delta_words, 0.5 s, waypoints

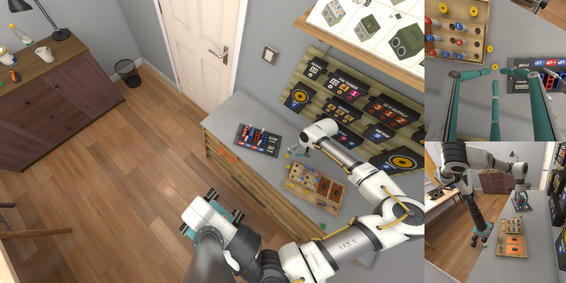R 471 923 336, 0 100 1, -62 0 78, 27, tips 0 -19 200, 17 10 200, -17 10 199. Base. Camera 1045, 0 92 40, 100 0 0

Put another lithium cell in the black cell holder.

R right 83 down 24 near 71 cw 2 open 1t500500500i500500500m500500500 B500501500
